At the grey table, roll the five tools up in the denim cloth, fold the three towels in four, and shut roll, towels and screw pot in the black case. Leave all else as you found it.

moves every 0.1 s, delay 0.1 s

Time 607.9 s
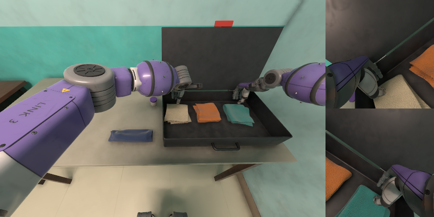C549 R609609362500600492500508600029t515525624i521568625m504568626r487569622e611532272 L523609361499600492497492400028t515475624i521431626m504431625r488431622e460541301 E500549

R484472490502500501500 L494472489502501499500m500501500
R480472486502500500500 L493472486502501499500
R476469485502500501500 L491470484
R475471484501500501500 L491470484501501500500
R484481489 L494481490
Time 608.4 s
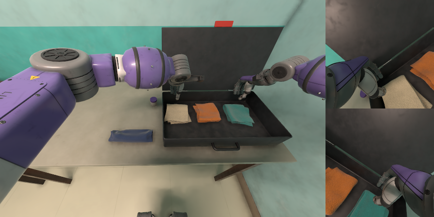C549 R600595356499600496500504600028t515525624i521568625m504568626r487569622e617524263 L520595355501600496496496400028t515475624i521432626m504432625r488431622e449533302 E500549

L498495497500500500500
R500500500500500501500
R500501501 L501500500
hold
hold
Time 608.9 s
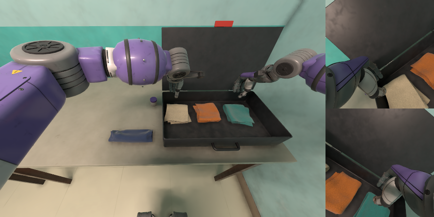C549 R596590353498600497500503600028t515525624i521568625m504568626r487569622e618523260 L518590353501600497495497400028t515475624i521432626m504432625r488431622e446531302 E500549

hold
R483498495t500494501i500506500m500506500r500506500e499494501 L486499496t500506500i500494500m500494500r500494500e484495498
R466496489t500493501i500508500m500508500r500508500 L472498491500501499500t500508500i500492500m500492500r500492500e470494496
R459494487501501500500 L466497489e463496493
R458495487t500497500 L466497489e466497492
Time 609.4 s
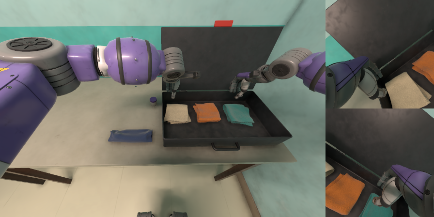C549 R588589351498600497500503600038t515521625i521573626m504573626r487574622e618521261 L512589351502600497494497400037t515479624i521427626m504427625r488426622e439529301 E500549

R459497487500501501500 L469498489500501500500e466497490
R459497487 L469498488e468497489
R460497487 L469498488500501500500e467498487
R459498486500501501500 L469498487e469499486
R460498487501501501500 L471499487500501499500e469498484
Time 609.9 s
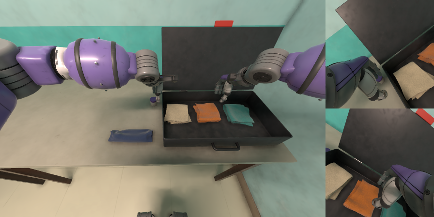C549 R566587343497600498501502600043t515518625i521576625m504576626r487577622e615518264 L495588344503600498493498400043t515482624i521424626m504424625r488423622e421527295 E500549

R460499486 L471499487
R461499486 L471499487
R461500486500501501500 L471500487500500500500
R461499486e481495521 L472500487501501500500
R461500486e478494522 L472500486
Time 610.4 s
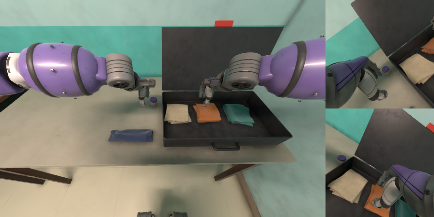C549 R545586336496600499503501600043t515518625i521576625m504576626r487577622e609517273 L479587337504600499492499400043t515482624i521424626m504424625r488423622e405527286 E500549

R462500487501501500500e477495522 L473500486500501499500
R461501485e474497523 L473500486
R462499486e474496521 L474500486
R462500486500501501500e471498521 L474501485500501500500
R460502484e465500522 L473503484500501499500
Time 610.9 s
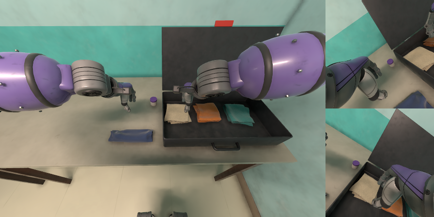C549 R524586328495600500504500600043t515518625i521576625m504576626r487577622e595514285 L465587329505600499490500400043t515482624i521424626m504424625r488423622e392528273 E500549

R457505483500501501500e462501522 L472507482500501499500
R454508482 L470512480
R453511481 L470517479500501500500
R455515481501501500500e451512518 L472521480500501499500
R461515484501502501500e456513513 L475521482500501499500
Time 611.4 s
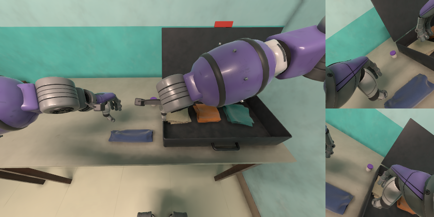C549 R500590319494600500506500600043t515518625i521576625m504576626r487577622e573517297 L449593319506600500488501401043t515482624i521424626m504424625r488423622e381531254 E500549

R470517487e464514508 L481522486500501500500
R480518491e476513505 L488521491500501500500
R491519497e485513502 L494519496
R498522499e495515502 L498519498
R500523500e496515501 L500518500
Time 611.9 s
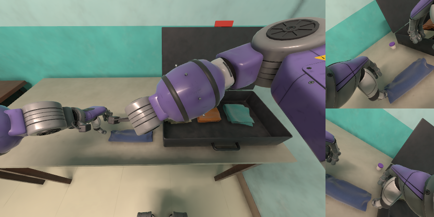C549 R486599313494600501508499600043t515518625i521576625m504576626r487577622e556524302 L440604313507600500487501401044t515483624i521424626m504424625r488423622e377534243 E500549

R500527499e496518501 L500519500
R500527501e498522500 L500518500
R500527500e502530499 L501517500
R501517500e503523498 L500510500
R501505500e502508499 L500503500
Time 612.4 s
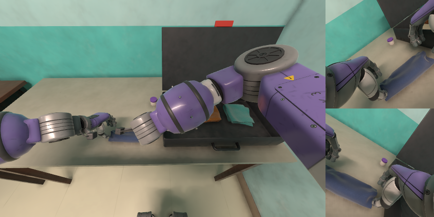C549 R486613313494600501508499600043t515518625i521576625m504576626r487577622e555535302 L440613313507600500487501401044t515483624i521424626m504424625r488423622e378536246 E500549

Re501500500
hold
hold
hold
R497505499 L499505499
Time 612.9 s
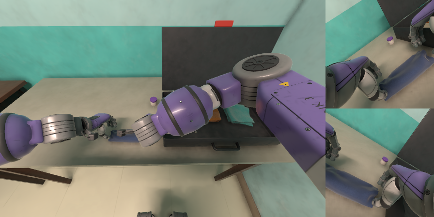C549 R486614313493600501508499600043t515518625i521576625m504576626r487577622e555537301 L440614313507600500487501401044t515483624i521424626m504424625r488423622e378536246 E500549

R494510499 L498510498
R494512499 L498512499
R497511499 L498511500
R499511499 L499511499
R499510500e501512498 L500510499
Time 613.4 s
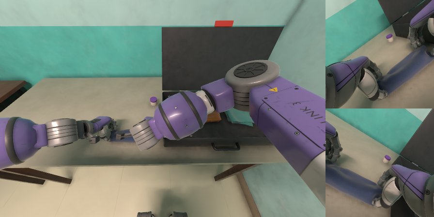C549 R484620312493600501508499600043t515518625i521576625m504576626r487577622e553541301 L439620312507600500487501401044t515483624i521424626m504424625r488423622e379538247 E500549

R499509500e503514497 L500509500
R500509500e503514497 L500509500
R501509500e501510498 L500509501
R501508500 L500508500
R500507500 L500507500
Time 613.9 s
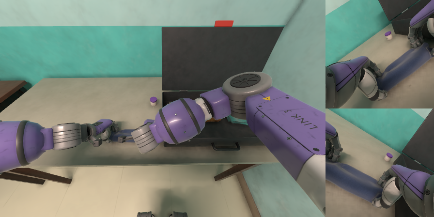C549 R484624312493600501508499600043t515518625i521576625m504576626r487577622e554547300 L439624312507600500487501401044t515483624i521424626m504424625r488423622e379540249 E500549

R500507500 L500507500
hold
hold
Rm500501500
Rt500505500i500497500m500497500r500497500 Lt500497501i500503500m500502501r500503500
Rt500507500i500495500m500495500r500495500 Lt500495500i500505500m500504500r500505500
